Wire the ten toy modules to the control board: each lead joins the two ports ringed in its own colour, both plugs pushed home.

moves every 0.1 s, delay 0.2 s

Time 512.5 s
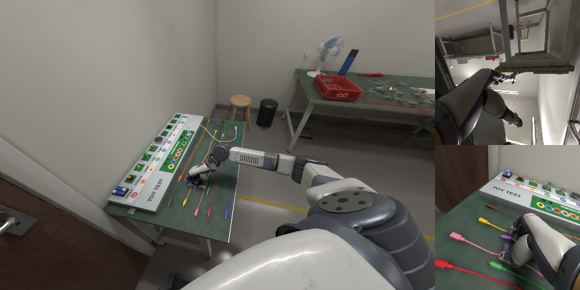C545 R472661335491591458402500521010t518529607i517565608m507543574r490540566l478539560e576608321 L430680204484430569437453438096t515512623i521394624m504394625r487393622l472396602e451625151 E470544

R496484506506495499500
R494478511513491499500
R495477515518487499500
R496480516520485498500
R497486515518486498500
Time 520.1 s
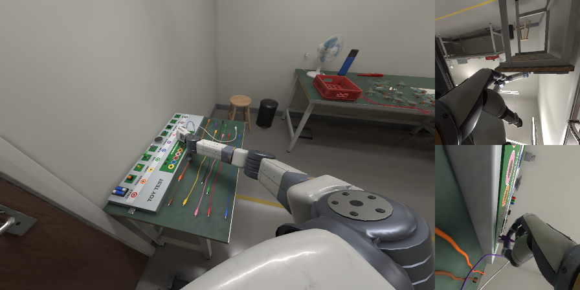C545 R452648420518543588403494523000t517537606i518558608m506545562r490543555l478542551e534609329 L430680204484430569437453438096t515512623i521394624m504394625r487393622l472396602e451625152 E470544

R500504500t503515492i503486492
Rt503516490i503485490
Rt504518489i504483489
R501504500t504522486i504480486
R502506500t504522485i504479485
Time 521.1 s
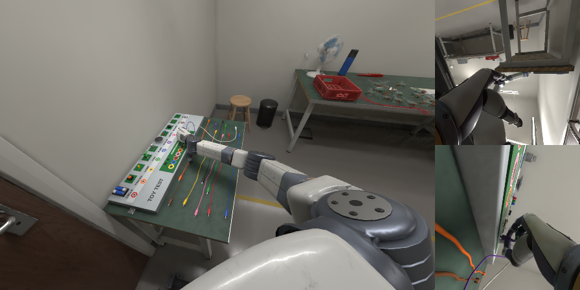C545 R452650420518543589403494523000t517538606i518559608m506545563r490543555l478542551e534610328 L430680204484430569437453438096t515512623i521394624m504394625r487393622l472396602e451625152 E470544

R503513500499500499500
R503514500
hold
hold
R502508499
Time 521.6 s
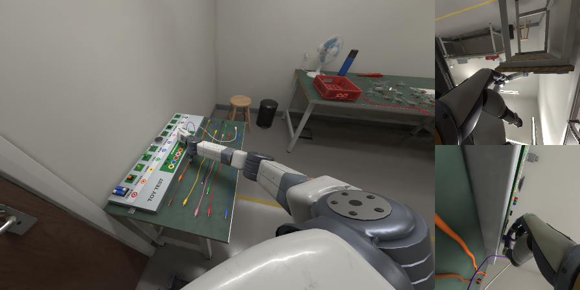C545 R452651421518543589403493522000t516539605i518559608m506545563r490543555l478542551e533610328 L430680204484430569437453438096t515512623i521394624m504394625r487393622l472396602e451625152 E470544

R501504499e503497503
R500500499
R500498499
R500498499
hold
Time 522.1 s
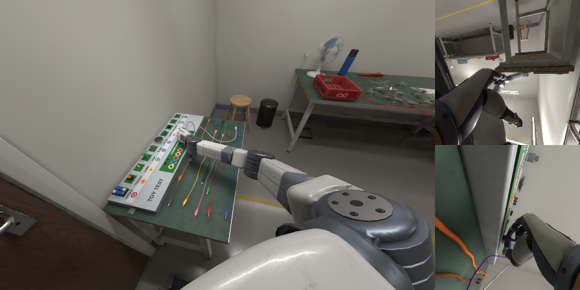C545 R452650420518544588403494523000t517538606i518559608m506545563r490543555l478542551e534608328 L430680204484430569437453438096t515512623i521394624m504394625r487393622l472396602e451624151 E470544

hold
Rt502512493i503488493
R500500499t499500500i500499500
Rt499498500i498502500
R501503500t499495501i497504500
R501501500t500492499i498506499m500499503r500499502l500499501
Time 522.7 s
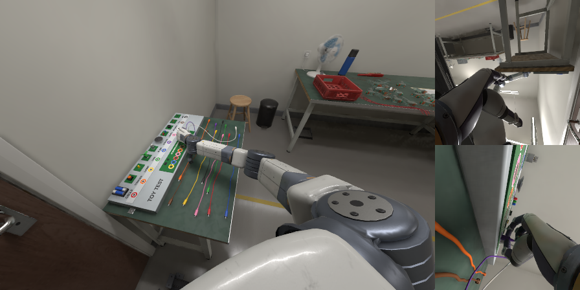C545 R452650420518544588403494523001t517537606i519560609m506545563r490543555l478542551e534608329 L430680204484430569437453438096t515512623i521394624m504394625r487393622l472396602e451624151 E470544

R500499500t501493500i499506499m500499507r500498506l501498505
R499495498t501496500i500502499m500498507r500499504l500499504
R500491495m500500506r500497504l501498504
R502479486498500501500m500500504r500499505l501499504
R506467475494500501500i500499500m500500503l501500504
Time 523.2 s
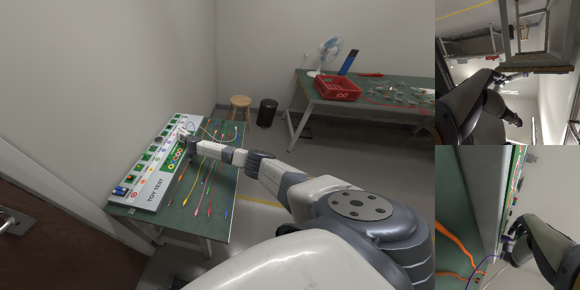C545 R452649419518544588403495523010t518529606i518565608m506543571r490541561l478540555e535608329 L430680204484430569437453438096t515512623i521394624m504394625r487393622l472396602e451624151 E470544

R514460461485500503500m500500502r500501503
R522462449475499504500r500500502
R529471441467499506500l500500501e550474510
R532480438462499507500e548475506
R534492438460499507500e546480500
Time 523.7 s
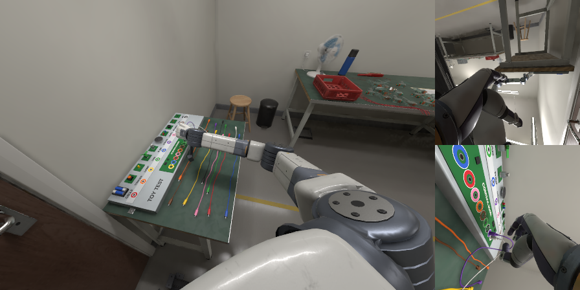C545 R459634399514567573403495523010t518529606i518565608m506543574r490540566l479539559e554601333 L430680204484430569437453438096t515512623i521394624m504394625r487393622l472396602e451625151 E470544

R534500438460499507500e543486495
R533510440460499507500e541492490
R532519442461499506500e538496487
R528527450467499506500
R523532460473500505500
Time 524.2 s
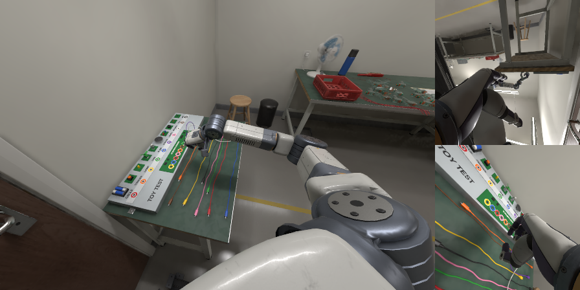C545 R473635370504597524403498523010t518529606i518565608m506543574r490540566l479539560e571595332 L430680204484430569437453438096t515512623i521394624m504394625r487393622l472396602e451625151 E470544

R516532473483500503500
R510528484491500501500
R504519493
R501511497
hold
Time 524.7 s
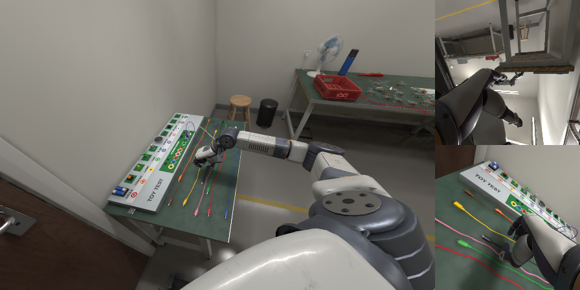C545 R481650353498600492403500523010t518529606i518565608m506543574r490540566l479539560e583597324 L430680204484430569437453438096t515512623i521394624m504394625r487393622l472396602e451624151 E470544

R500502500
hold
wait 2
R499504498497501501500
R498509495492501502500
R496514488482502504500
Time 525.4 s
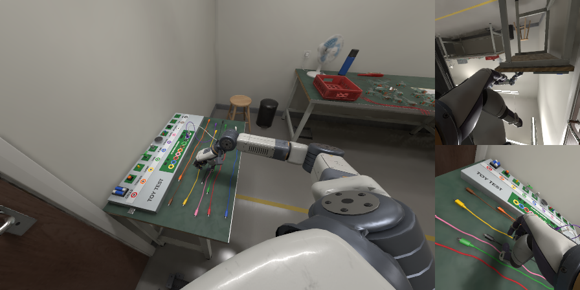C545 R481651353498600492403500523010t518529606i518565608m506543574r490540566l479539560e583597324 L430680204484430569437453438096t515512623i521394624m504394625r487393622l472396602e451624151 E470544

R494518484476503506500
R495523485477503506500
R496526490484502504500
R498520495
R499511498
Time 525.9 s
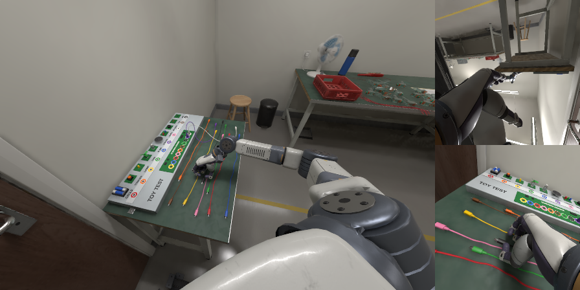C545 R479659347489592463404500527010t518529606i518565608m506543574r490540566l479539560e580603323 L430680204484430569437453438096t515512623i521394624m504394625r487393622l472396602e451624151 E470544

hold
R500503499500500500500
hold
Rt499500501
hold
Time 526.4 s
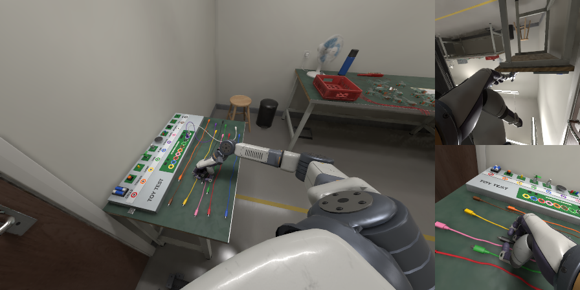C545 R478662346488591459404500527010t518529606i518565608m506543574r490540566l479539560e578605322 L430680204484430569437453438096t515512623i521394624m504394625r487393622l472396602e451624151 E470544

Rt499504501i500495500
R500502500
Rt500500501i501495500
Ri501495500
Ri501495500
Ri500495500
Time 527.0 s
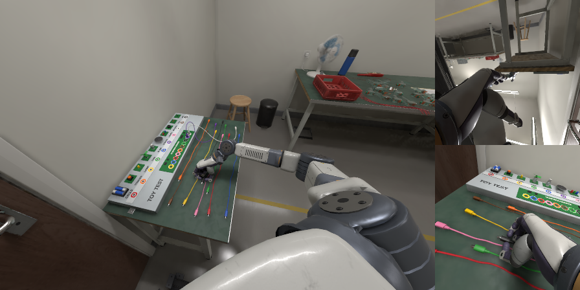C545 R479662346488591459404500527006t518530606i519559608m506543574r490540566l479539560e578605322 L430680204484430569437453438096t515512623i521394624m504394625r487393622l472396602e451625151 E470544

Ri500495500
Ri500495500
Ri501495499
Rt500504499i501497498r500500499l500500499
Rt500508498i501494496m500500497r500500497l500500497
